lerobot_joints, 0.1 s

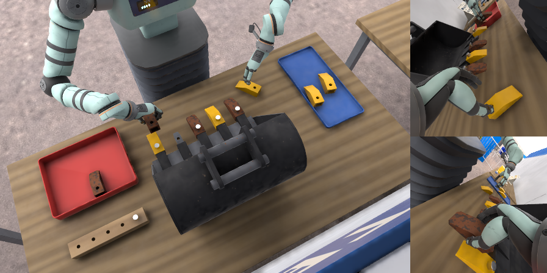R joints 10 40 -16 121 106 -106 -16, 314 -182 116, 0 0 -100, 0 100 0, 33, tips 12 17 105, 20 62 105, 5 62 105. L joints 4 70 -29 129 -128 54 152, 305 236 98, -1 -1 -100, -54 84 -1, 51, tips 13 -7 104, 18 -71 106, 3 -71 105. Torso joints 344. Base. Camera 895 -206 1051, -41 16 -90, 44 90 -4
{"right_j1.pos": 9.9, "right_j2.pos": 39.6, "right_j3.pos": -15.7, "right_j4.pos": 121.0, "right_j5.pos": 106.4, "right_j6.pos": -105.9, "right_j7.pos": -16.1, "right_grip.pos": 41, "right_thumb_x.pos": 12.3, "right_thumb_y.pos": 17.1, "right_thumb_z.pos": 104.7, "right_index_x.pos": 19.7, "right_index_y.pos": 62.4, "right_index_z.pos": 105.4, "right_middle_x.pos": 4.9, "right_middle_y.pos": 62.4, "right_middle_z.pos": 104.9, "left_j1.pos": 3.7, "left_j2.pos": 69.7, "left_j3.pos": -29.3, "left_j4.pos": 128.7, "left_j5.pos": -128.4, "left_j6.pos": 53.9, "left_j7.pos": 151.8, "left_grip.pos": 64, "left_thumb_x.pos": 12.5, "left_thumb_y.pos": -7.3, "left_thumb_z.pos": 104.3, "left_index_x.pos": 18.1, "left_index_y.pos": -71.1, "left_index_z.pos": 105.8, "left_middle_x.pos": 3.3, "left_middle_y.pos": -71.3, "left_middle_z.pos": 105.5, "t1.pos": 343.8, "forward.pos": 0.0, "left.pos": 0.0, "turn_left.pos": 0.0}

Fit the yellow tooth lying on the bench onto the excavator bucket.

{"right_j1.pos": 10.0, "right_j2.pos": 39.8, "right_j3.pos": -15.7, "right_j4.pos": 121.3, "right_j5.pos": 106.5, "right_j6.pos": -105.9, "right_j7.pos": -15.7, "right_grip.pos": 22, "right_thumb_x.pos": 14.5, "right_thumb_y.pos": 38.1, "right_thumb_z.pos": 98.5, "right_index_x.pos": 18.8, "right_index_y.pos": 52.1, "right_index_z.pos": 103.2, "right_middle_x.pos": 4.7, "right_middle_y.pos": 52.4, "right_middle_z.pos": 101.9, "left_j1.pos": 3.5, "left_j2.pos": 67.9, "left_j3.pos": -32.3, "left_j4.pos": 125.8, "left_j5.pos": -130.3, "left_j6.pos": 51.7, "left_j7.pos": 151.2, "left_grip.pos": 64, "left_thumb_x.pos": 12.6, "left_thumb_y.pos": -6.9, "left_thumb_z.pos": 104.3, "left_index_x.pos": 18.0, "left_index_y.pos": -70.5, "left_index_z.pos": 105.8, "left_middle_x.pos": 3.3, "left_middle_y.pos": -71.7, "left_middle_z.pos": 105.4, "t1.pos": 344.0, "forward.pos": 0.1, "left.pos": 0.0, "turn_left.pos": 0.0}
